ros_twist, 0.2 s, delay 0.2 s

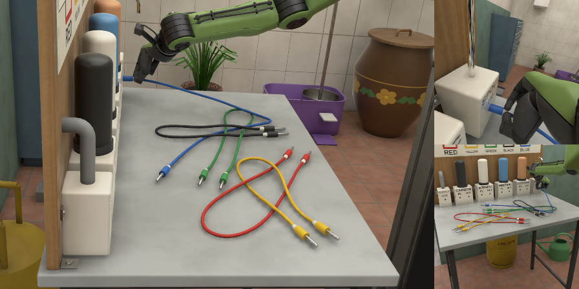R 386 -705 825, 26 -32 -91, -64 -76 8, 0, tips 16 34 107, 19 52 109, 6 45 63, -10 43 56. Base. Camera 1326 397 1317, -69 -59 -41, -68 73 9

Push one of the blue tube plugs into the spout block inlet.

twist: {linear: {x: -0.010, y: 0.009, z: 0.003}, angular: {x: -0.03, y: 0.05, z: 0.03}}
gripper: {position: 0.000}
thumb: {thumb_x: 0.000, thumb_y: 0.000, thumb_z: 0.000}
index: {index_x: 0.000, index_y: 0.000, index_z: 0.000}
middle: {middle_x: 0.000, middle_y: 0.000, middle_z: 0.000}
ring: {ring_x: 0.000, ring_y: 0.000, ring_z: 0.000}
cmd_vel: {linear: {x: 0.000, y: 0.000}, angular: {z: 0.00}}
